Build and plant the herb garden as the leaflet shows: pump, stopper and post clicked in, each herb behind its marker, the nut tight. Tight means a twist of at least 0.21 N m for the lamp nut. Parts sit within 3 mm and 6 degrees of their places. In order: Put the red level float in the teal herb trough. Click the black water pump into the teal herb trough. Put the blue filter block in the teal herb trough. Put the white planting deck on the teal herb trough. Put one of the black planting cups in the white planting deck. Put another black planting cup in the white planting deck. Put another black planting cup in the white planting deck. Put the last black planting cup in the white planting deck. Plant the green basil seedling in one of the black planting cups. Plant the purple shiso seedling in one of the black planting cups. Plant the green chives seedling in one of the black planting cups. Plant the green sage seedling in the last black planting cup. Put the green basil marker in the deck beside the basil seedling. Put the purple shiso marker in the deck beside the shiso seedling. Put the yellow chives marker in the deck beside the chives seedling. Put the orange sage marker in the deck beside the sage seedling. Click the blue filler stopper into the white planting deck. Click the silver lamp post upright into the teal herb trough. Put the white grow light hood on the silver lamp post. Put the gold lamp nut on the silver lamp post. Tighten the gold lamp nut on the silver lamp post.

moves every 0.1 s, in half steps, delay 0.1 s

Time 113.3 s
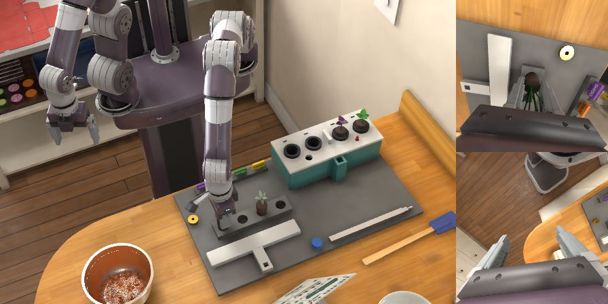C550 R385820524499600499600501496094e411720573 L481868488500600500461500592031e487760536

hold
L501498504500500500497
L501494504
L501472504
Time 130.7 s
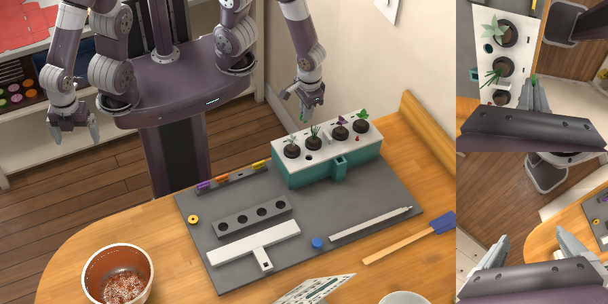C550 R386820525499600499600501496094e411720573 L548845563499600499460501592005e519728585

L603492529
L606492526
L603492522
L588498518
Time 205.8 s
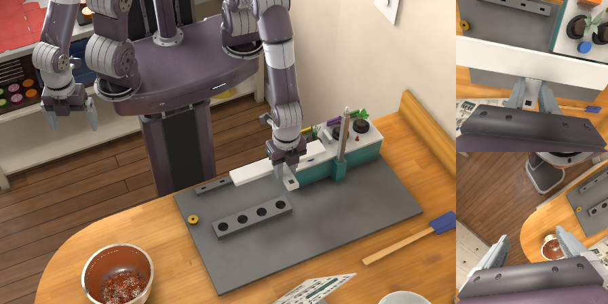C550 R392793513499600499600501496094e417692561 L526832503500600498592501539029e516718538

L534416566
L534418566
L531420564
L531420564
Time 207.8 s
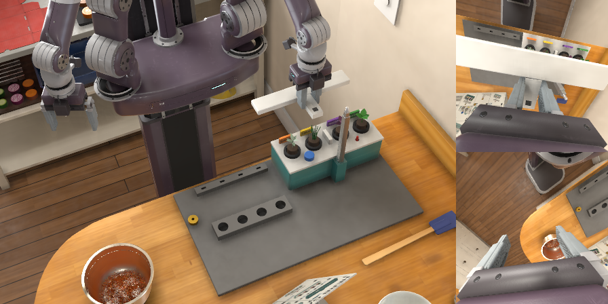C550 R392793513499600499600501496094e417692561 L543798532500600499592501539029e513695576

L588500537501500498500
L575500532
L549502522
L528508513
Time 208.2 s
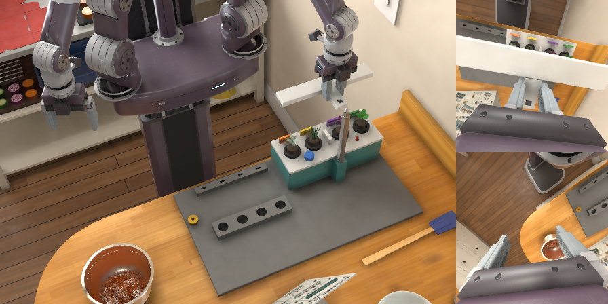C550 R392793513499600499600501496094e417692561 L560798538500600499592501539029e520697575

L514512507501500498500
L505508503
L501502502
hold
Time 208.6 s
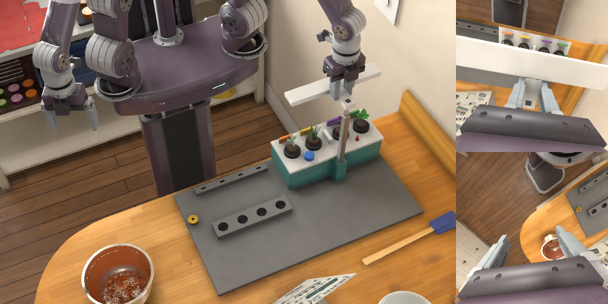C550 R392793513499600499600501496094e417692561 L564801540501600499592500539029e523698574

hold
hold
L499502502
L499506504
L499508502
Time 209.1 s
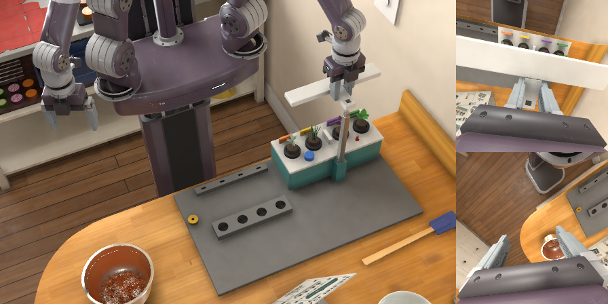C550 R392793513499600499600501496094e417692561 L564801540501600499592499539029e523698574

L498508501
L500510500
L500510500
L500508500
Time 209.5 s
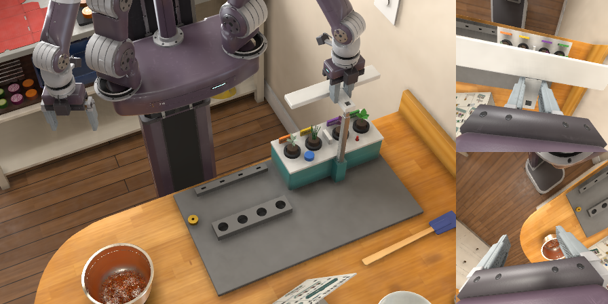C550 R392793513499600499600501496094e417692561 L564804540501600499592500539029e524699573

L499508502
L499508502
L498508501
L498508501
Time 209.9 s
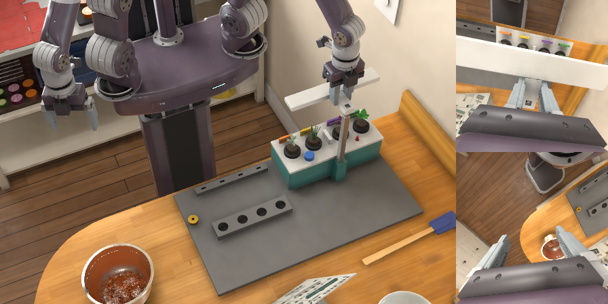C550 R392793513499600499600501496094e417692561 L564806540501600499592499539029e525699572

L498508501
L501508502
L501510502
L498510501
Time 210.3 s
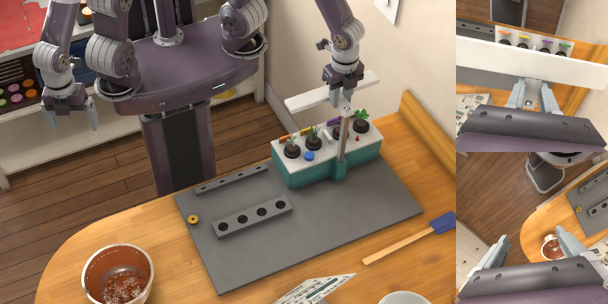C550 R392793513499600499600501496094e417692561 L564808540501600499592500539029e526700572

L498508501
L499508502
L499508502
L499508502
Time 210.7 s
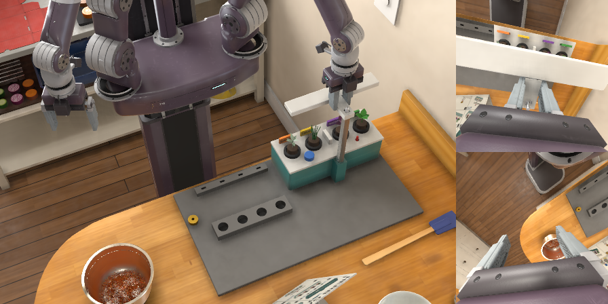C550 R392793513499600499600501496094e417692561 L564811540501600499592499539029e527701571

L499510502
hold
L500498500
L500498500502500501500
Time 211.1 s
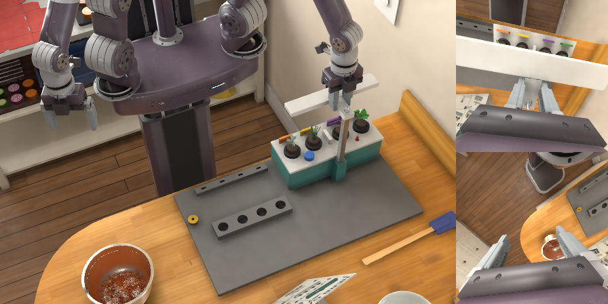C550 R392793513499600499600501496094e417692561 L564811540502600498592499539029e528701570

hold
hold
hold
hold
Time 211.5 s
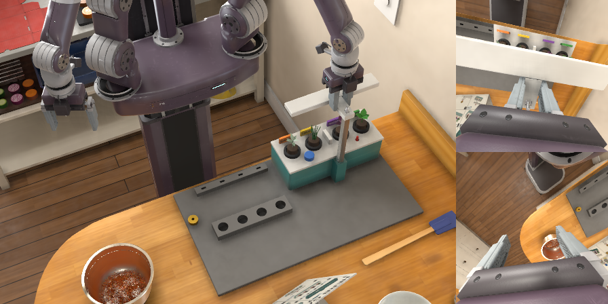C550 R392793513499600499600501496094e417692561 L564811540501600499592499539029e528701570

L499500502500500500510
hold
hold
hold
hold
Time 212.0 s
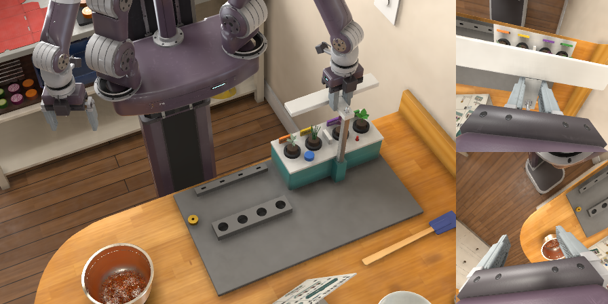C550 R392793513499600499600501496094e417692561 L564811540501600498592499539029e528701571

hold
L498492501
L493468498
L481446492
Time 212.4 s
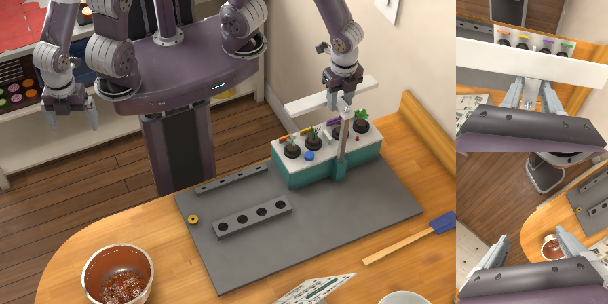C550 R392793513499600499600501496094e417692561 L564811540501600499592499539039e527701571

L459442484
L433454474501498502507
L414478465501490502500
L406500458501482502500
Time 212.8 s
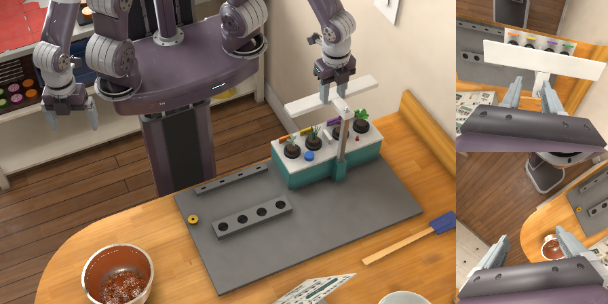C550 R392793513499600499600501496094e417692561 L556800537501600499592499540046e518696575

L404516457501480502500
L402526458499482502500
L404532459499484502500
L404536459499486502500
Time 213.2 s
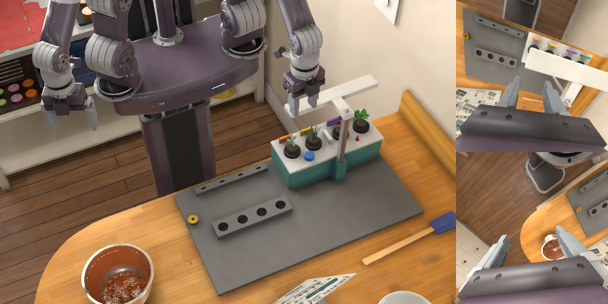C550 R392793513499600499600501496094e417692561 L535802528502600500586499552046e511696572

L402536460499486502500
L403536461499486504500
L405536461497486505500
L404536459497486503500
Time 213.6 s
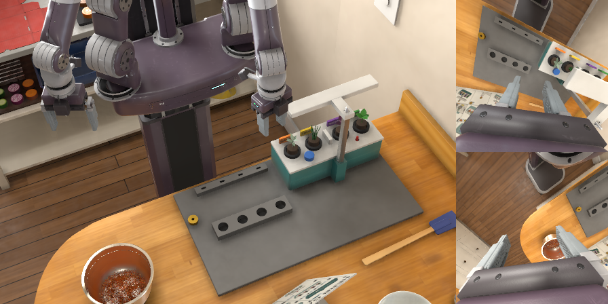C550 R392793513499600499600501496094e417692561 L515810519502600500580498560046e506699564

L404536459499488502500
L404536459499488502500
L405538461499486502500
L407540462499484504500
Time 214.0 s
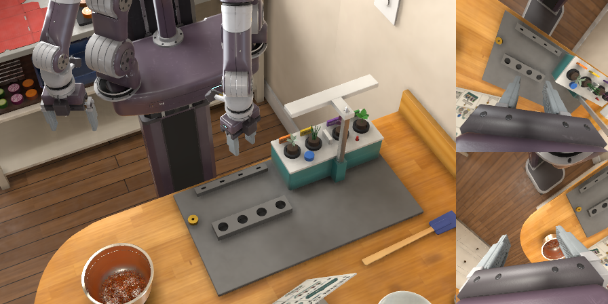C550 R392793513499600499600501496094e417692561 L495818511502600500573499568046e498705553

L409544462499482504500
L412550463499482502500
L419554468499486502500
L430558471497490503500
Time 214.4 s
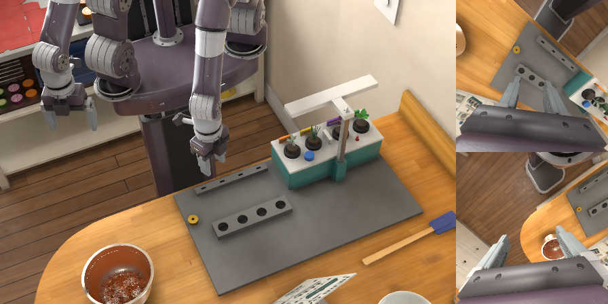C550 R392793513499600499600501496094e417692561 L475827503501600501564499577046e487714542

L442566476497494503500
L454572481
L470578487
L482584494
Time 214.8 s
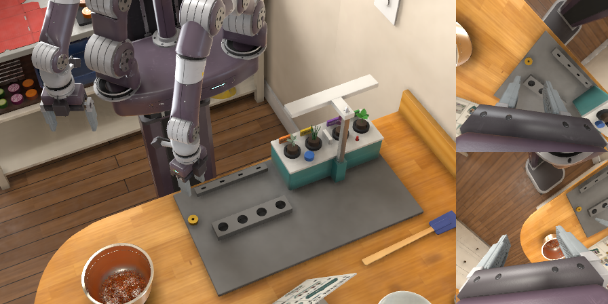C550 R392793513499600499600501496094e417692561 L462841497501600500560499580046e478726534

L492588500
L499584502
L501572502
L502554501
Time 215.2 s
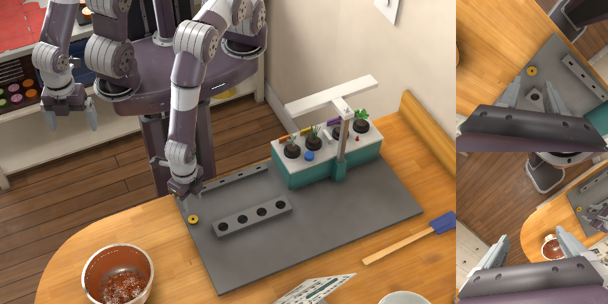C550 R392793513499600499600501496094e417692561 L459860496501600500560499580046e473741527

L502530501
hold
hold
hold
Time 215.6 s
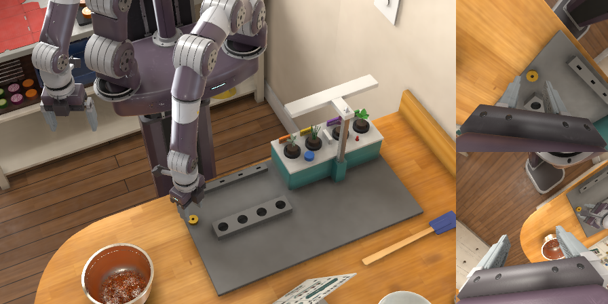C550 R392793513499600499600501496094e417692561 L459867496500600500560500580046e473747525

hold
L502524501
L502550501
L503556503
L503544503500500500500
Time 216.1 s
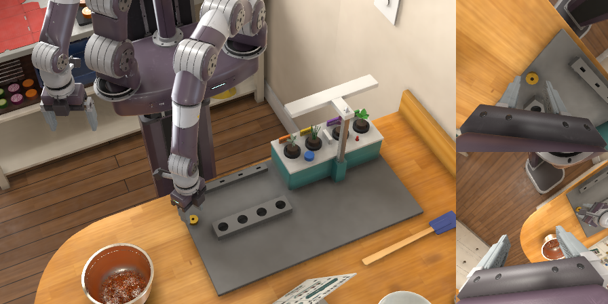C550 R392793513499600499600501496094e417692561 L460872496500600500560500580046e472752524

L502526501
L502512501
hold
L501500504
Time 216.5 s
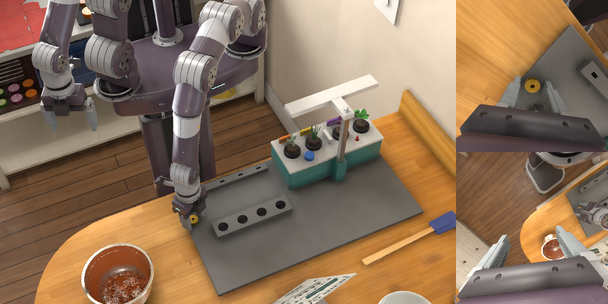C550 R392793513499600499600501496094e417692561 L460879496500600500560500580046e472758523

hold
L501498502500500500460
L501498502500500500460
L502498501500500500469
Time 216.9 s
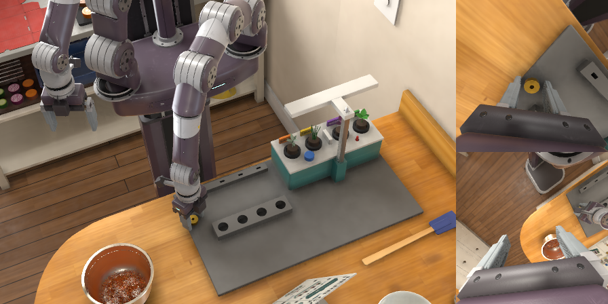C550 R392793513499600499600501496094e417692561 L460879496500600500560500580031e472758523

hold
L510492506500494500500
L526478512500482500500
L541466516500472500500
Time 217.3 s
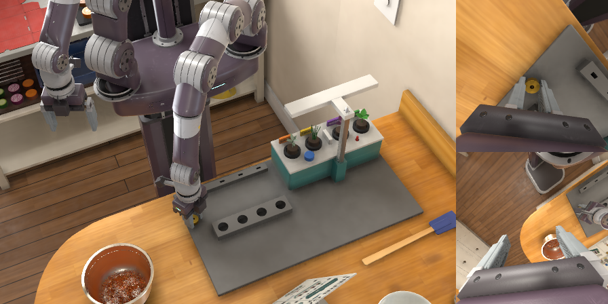C550 R392793513499600499600501496094e417692561 L460879496500600500559500581028e472758523

L550458518500466500500
L555456521500464500500
L555454521500462500500
L555456521502462499500
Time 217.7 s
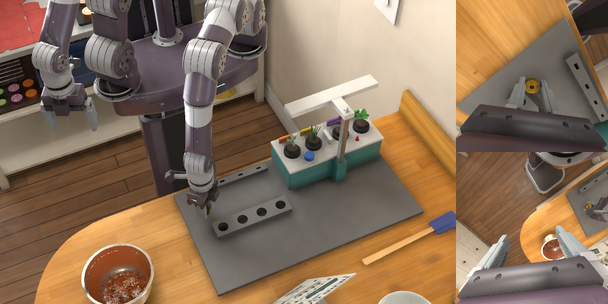C550 R392793513499600499600501496094e417692561 L470871500500600499538501592028e479748524

L555456521501462498500
L555456521501464498500
L555454521500464500500
L555456521500462500500
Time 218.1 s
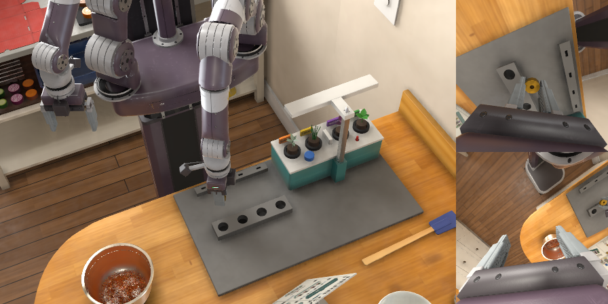C550 R392793513499600499600501496094e417692561 L482861503500600500511500599028e487738526

L555456521502462499500
L555456521502462499500
L555456521501462498500
L555456521501464498500
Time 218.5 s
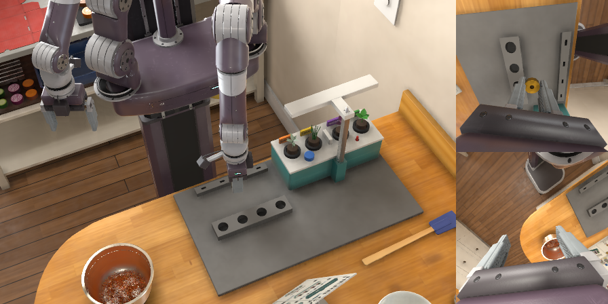C550 R392793513499600499600501496094e417692561 L494852507499600500483500599028e496728531

L555454519500464500500
L555454519500462500500
L553456519501462498500
L553456521501464498500
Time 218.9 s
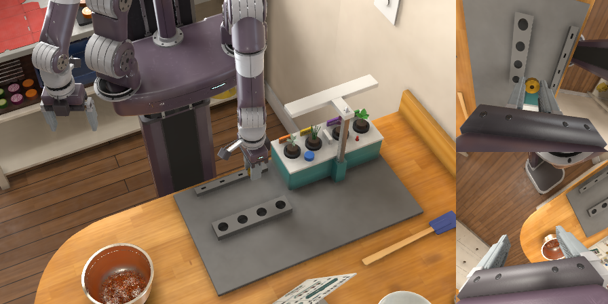C550 R392793513499600499600501496094e417692561 L505842511499600500457500590028e505720538

L555456521502462499500
L555456519500462500500
L555454519499462498500
L555454519501464498500
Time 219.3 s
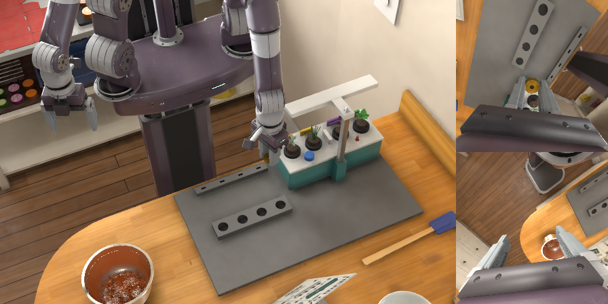C550 R392793513499600499600501496094e417692561 L517833515499600500434500575028e511713545

L555456519502464499500
L555456519502462499500
L553456519502462499500
L555454519502462499500
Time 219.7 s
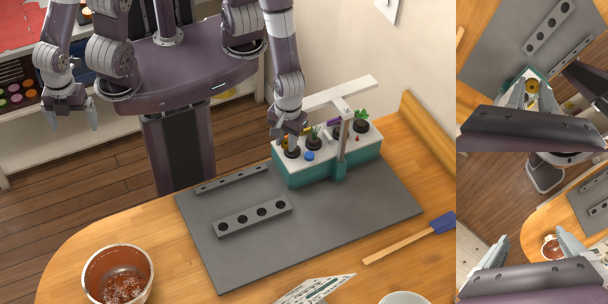C550 R392793513499600499600501496094e417692561 L528824519499600500416500554028e516707554

L555454519501462498500
L555454519501464498500
L553456519502464499500
L555454519500462500500
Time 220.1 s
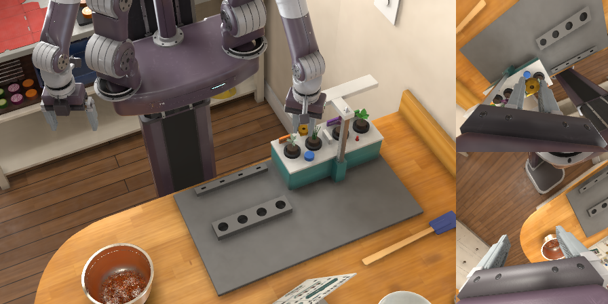C550 R392793513499600499600501496094e417692561 L540814523500600500404500529028e519703561

L555456519500462500500
L555454519501462498500
L555454519501462498500
L552456517502464499500
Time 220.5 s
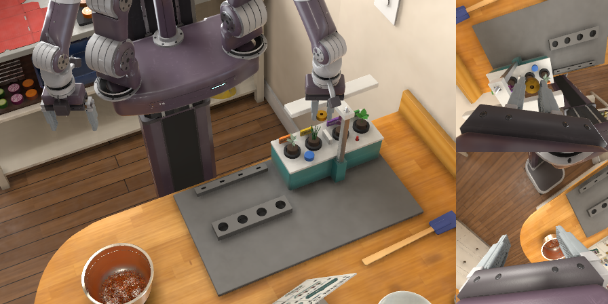C550 R392793513499600499600501496094e417692561 L551805527499600500400499501028e521700567

L552458517502464499500
L543464514502466499500
L529476509500468500500
L523488508499476498500
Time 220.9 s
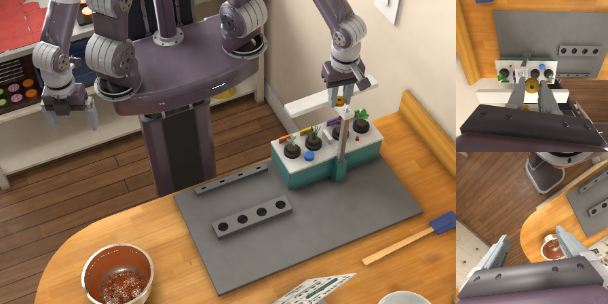C550 R392793513499600499600501496094e417692561 L562796530499600500403499475028e523699570

L525494508499486498500
L520508507
L512528505
L505530503
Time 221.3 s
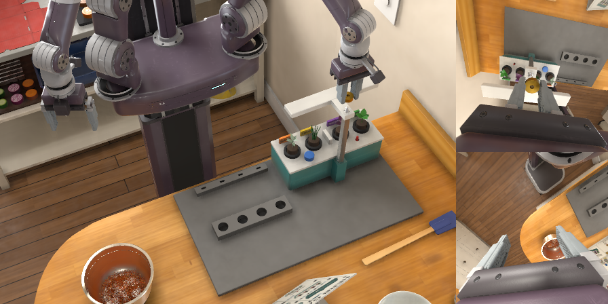C550 R392793513499600499600501496094e417692561 L567796531499600500407499463028e525699570

L501516502
L498502501
hold
hold
